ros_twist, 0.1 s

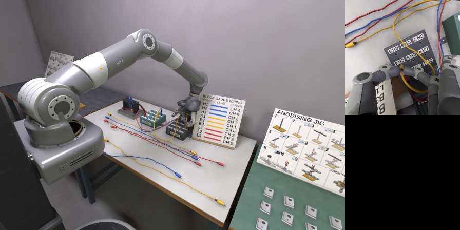R 713 -56 85, -15 11 -98, 40 91 4, 5, tips 0 -17 159, 30 107 171, 0 11 161, -30 94 176. Camera -100 -551 667, 70 52 -49, 61 -79 4

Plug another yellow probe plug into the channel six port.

twist: {linear: {x: -0.006, y: 0.002, z: -0.032}, angular: {x: 0.00, y: 0.00, z: 0.00}}
gripper: {position: 0.000}
thumb: {thumb_x: 0.000, thumb_y: 0.015, thumb_z: -0.010}
index: {index_x: 0.000, index_y: 0.000, index_z: 0.000}
middle: {middle_x: 0.000, middle_y: -0.025, middle_z: -0.025}
ring: {ring_x: 0.000, ring_y: 0.000, ring_z: 0.000}
